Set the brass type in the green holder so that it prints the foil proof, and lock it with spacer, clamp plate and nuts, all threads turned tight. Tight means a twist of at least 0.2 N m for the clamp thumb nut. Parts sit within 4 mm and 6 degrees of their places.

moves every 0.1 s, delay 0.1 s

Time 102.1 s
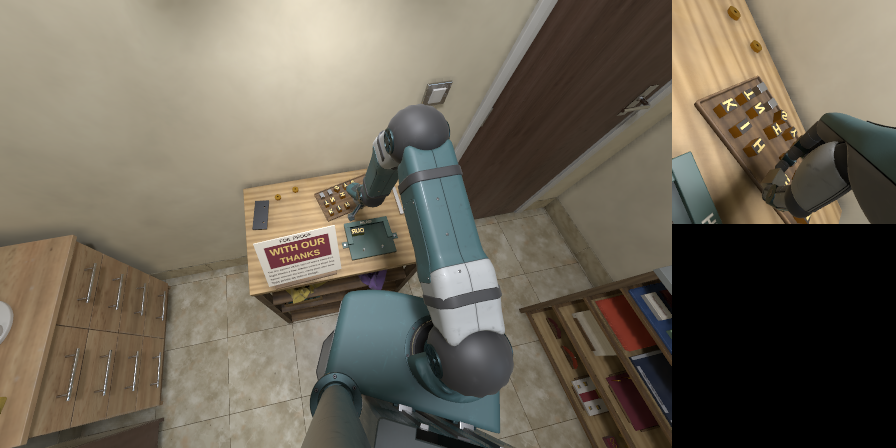C564 R524719375523597505450507586009t515529624i515562625m507544568e535581326 E514563

R518503445501502500500
R517506445501502500500m500500497
R516507450501501500500
R513509458501501500500
R509515471
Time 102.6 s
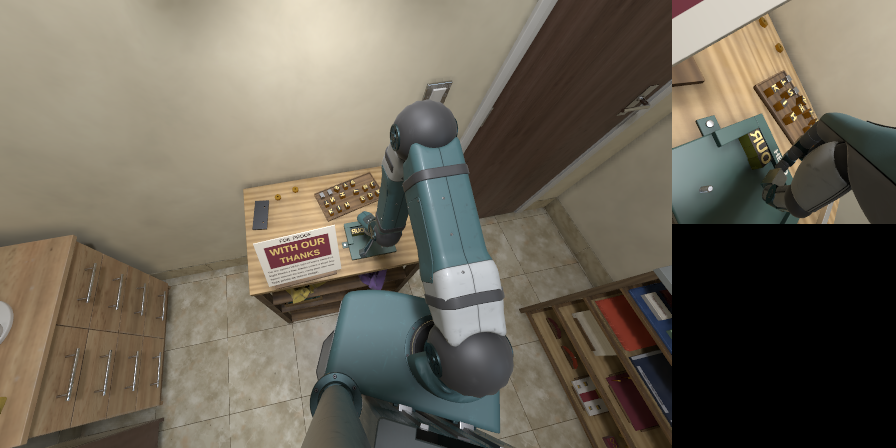C564 R533721347522597508452504588009t515529624i515562625m507544564e537579325 E514563

R506519484500501500500
R503516494
R501511499500501500500
R501506500498505503500
R501502501497510506500
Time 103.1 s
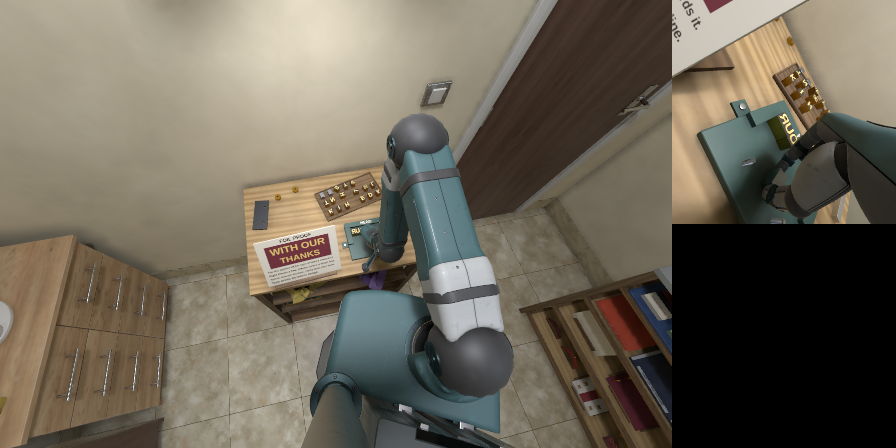C564 R535728341522597507454504589009t515530624i515562625m507544563e537588328 E514563

R501501502497511507500
R501501502498510506500
hold
R500501500499502501500
hold
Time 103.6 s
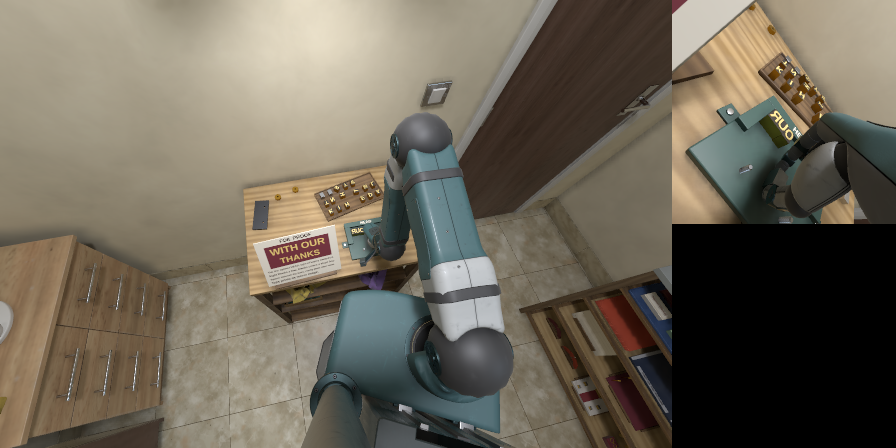C564 R535729341513599501467503594009t515530624i515562625m507544563e539588329 E514563

hold
R501501500500503502500
R501501500499506503500
R501501500499507504500
R501501501499506504500
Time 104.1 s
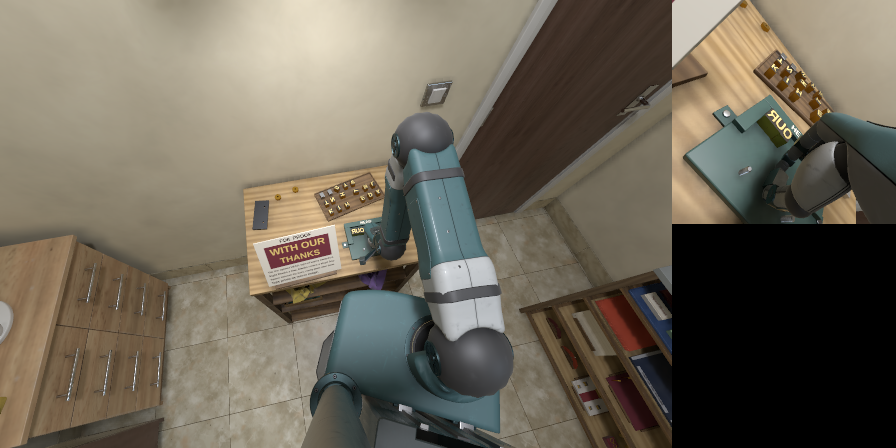C564 R535729341510600499473504596009t515530624i515562625m507544563e539588329 E514563

R499499504
R497498509
R496498517
R495499523
R495500524
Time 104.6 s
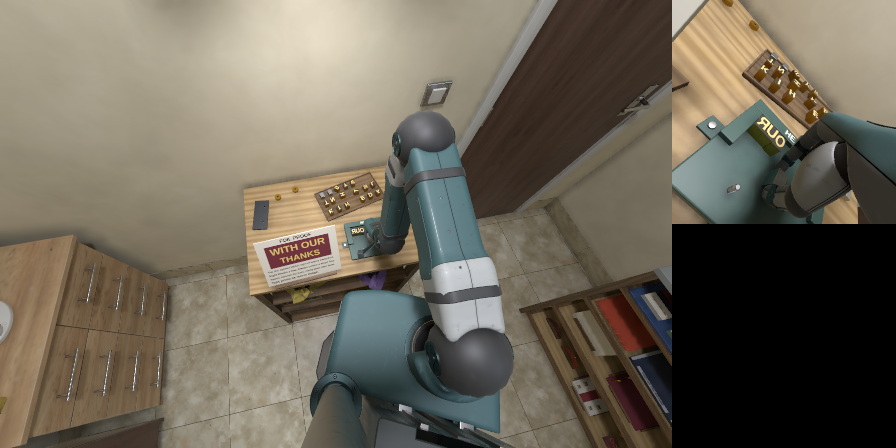C564 R534728347507600498477503597009t515530624i515562625m507544563e539586328 E514563

R495500521500500501500
R493500514
R492500507500500501500
R493500502500500501500
R495500500500500501500
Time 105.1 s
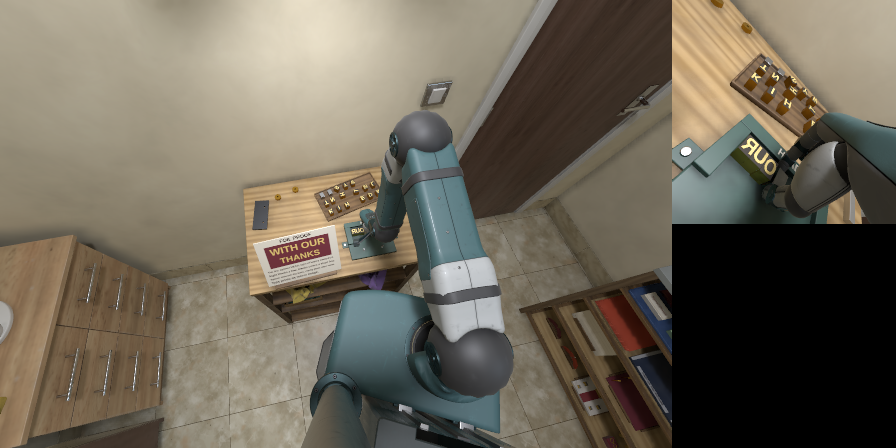C564 R530728354505600498477504597009t515530624i515562625m507544563e538586328 E514563

hold
hold
R499501499t502507498i501494498m500501499
Rt500502500i500498500m500501500
Rt500499500i500501500m500499500
Rt500496500i500503500m500499501
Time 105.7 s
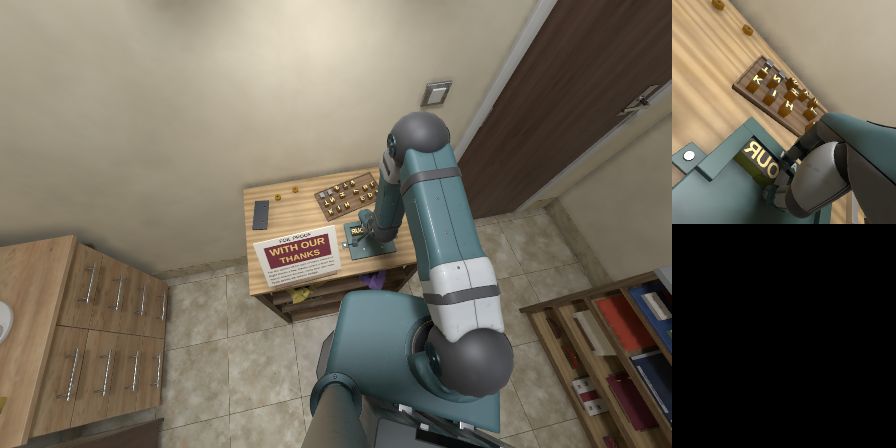C564 R529728354505600498477503597009t514530624i515563625m507545563e537586328 E514563

R500496499t500496500i500503500
R500490499
R500482500500501501500t501499500i500503500m500500502
R499478502499503502500m500500506
R496483509497508505500
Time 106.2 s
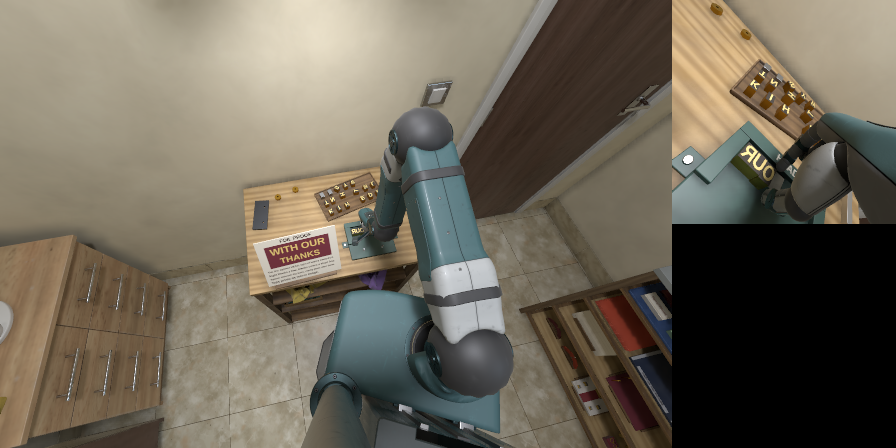C564 R529724354504600498477503597015t514526624i515566626m507544564e537583327 E514563

R493491516496514509500m500500506
R490495521495518512500m499500505
R488497523496520514500m499499504
R488499522497521514500m500500502
R488501521498522515500m500500502
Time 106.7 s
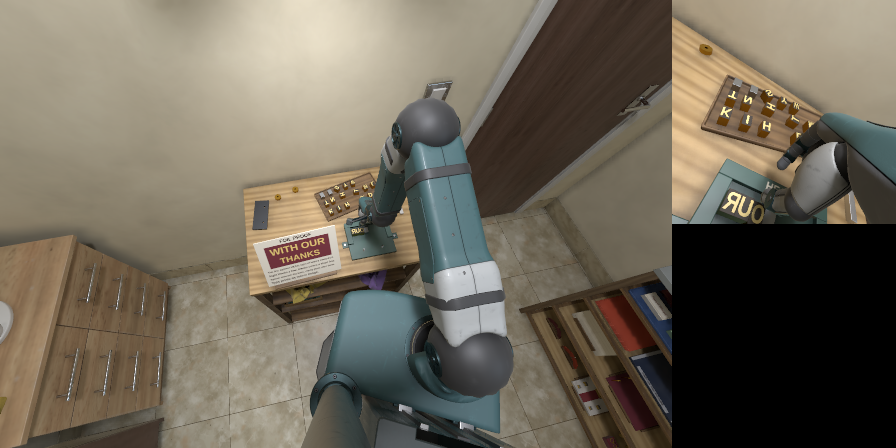C564 R524719362486599492502508600015t515526624i515568625m506543573e537578325 E514563

R488503521499522515500
R489506520500521515500
R490507519502520515500
R491507517503519515500
R492506514504516514500
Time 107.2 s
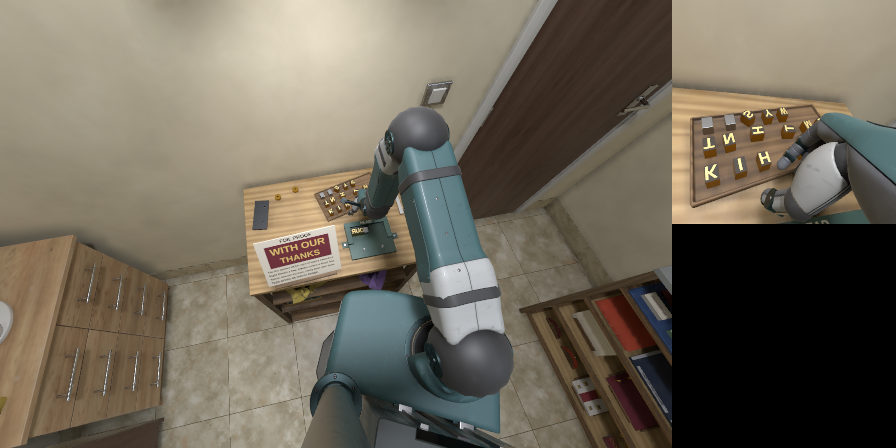C564 R517720372460592500534515593015t515526624i515568625m506543574e535584327 E514563

R494506510504512511500
R497504506503509509500
R498502505503507507500
hold
hold
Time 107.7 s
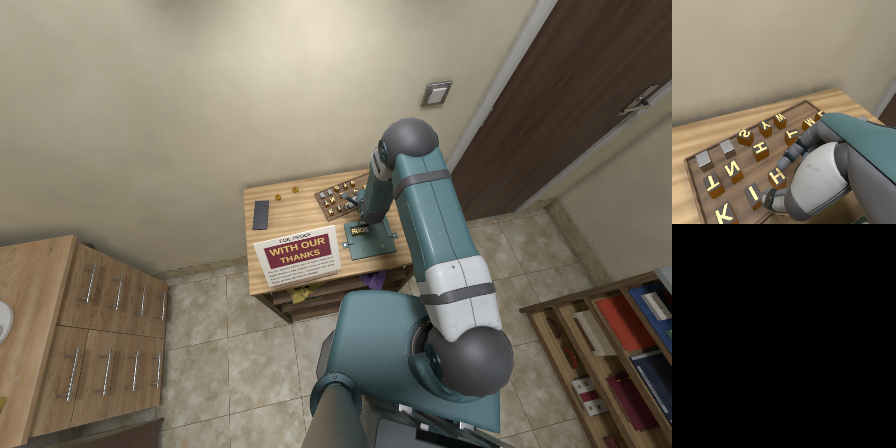C564 R513723379443580518552519583015t515526624i515568625m506543574e534591328 E514563

R500500500
hold
Rt500499500i500501500
R500500501499499499500
R500501502499498498500
R501502503498496496500
R501502503497495494500
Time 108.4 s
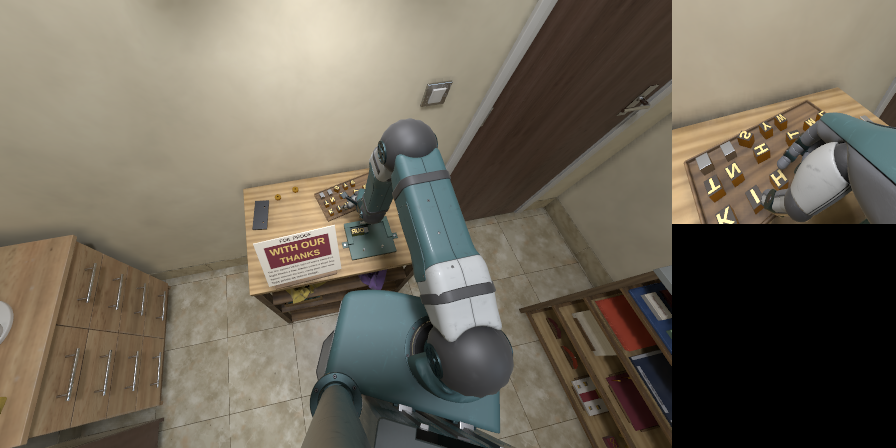C564 R513723380443581517552519583016t515525624i515569625m506543574e534591328 E514563

R501502504496494494500
R501502504497495495500
R501504503498496496500
R500506503498496497500
R500508502
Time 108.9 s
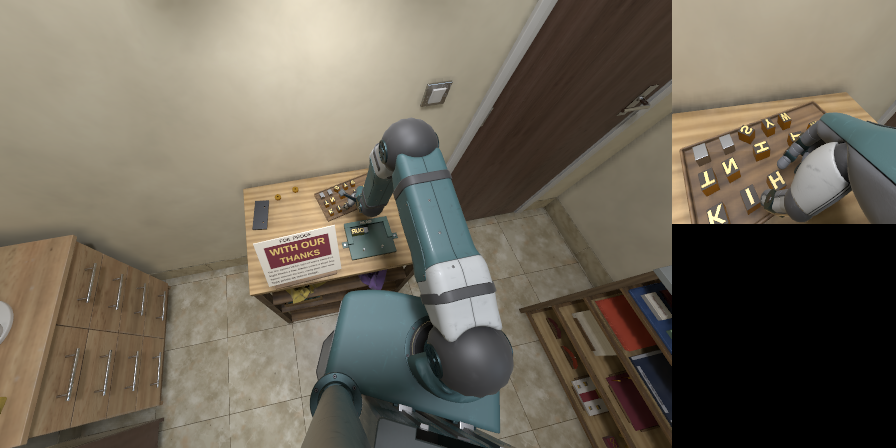C564 R513725381450586508546519587017t515525624i515569625m506543574e534591328 E514563

R500510500
R501510499500500500500
R501507500
hold
R500501500
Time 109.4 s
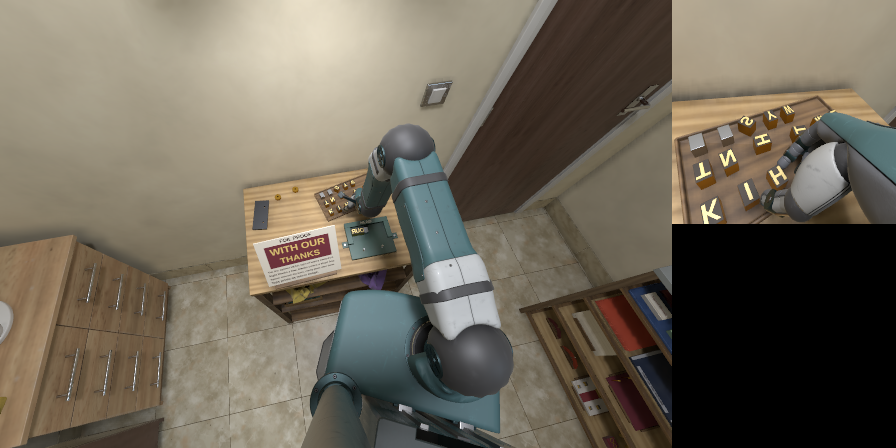C564 R513730382451587506544519588017t515525624i515569625m506543574e534595329 E514563

hold
hold
Rt501504500i500495500
hold
Rt500504500i500495500
Rt500503501i500494500
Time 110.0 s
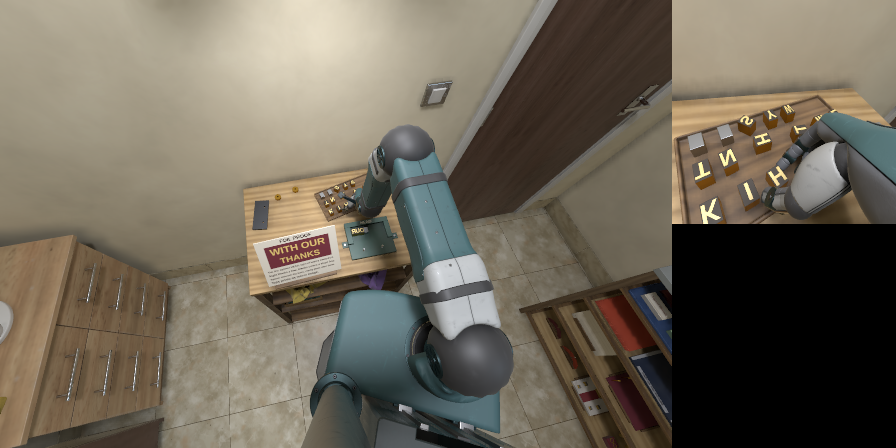C564 R513730382451587506544519588012t515528624i515566626m506543574e534595329 E514563

Rt500503501i500494500
Rt500504500i500494500
Rt500506500i500498500
Rt500504499i501496499
Rt500508498i501492497m500500497
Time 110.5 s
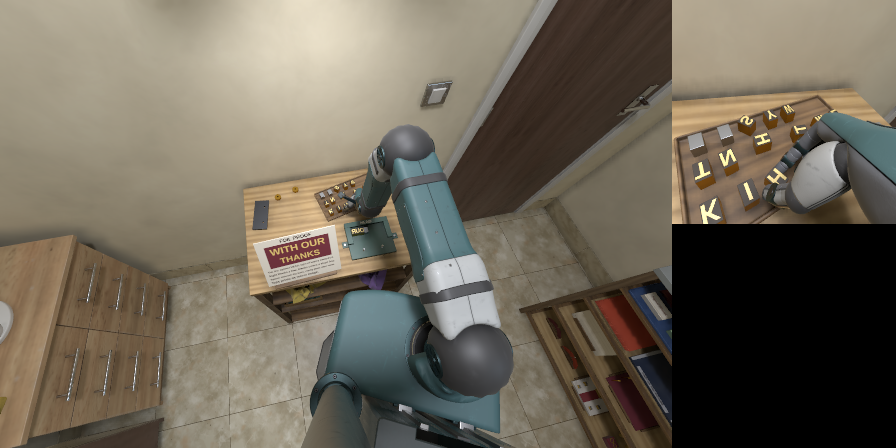C564 R513730382451587506544519588006t515531625i515561626m506543574e534595329 E514563

Rt501509497i502489496
Rm500500497
Rt502510497i502490497m500500497
Rm500500497
Rm500500497
